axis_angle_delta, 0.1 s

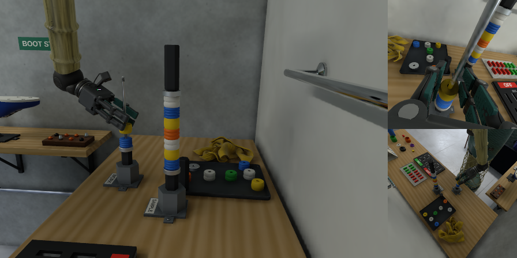R 621 -313 206, 46 -75 -47, -85 -52 1, 36. Base. Camera 302 -1048 404, 59 76 -28, 79 -61 2

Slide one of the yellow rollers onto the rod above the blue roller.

position: -0.1 -0.1 -1.4; rotation: 0.96 0.15 0.24 0.2; gripper: 2.6
base: 0.0 0.0 0.0
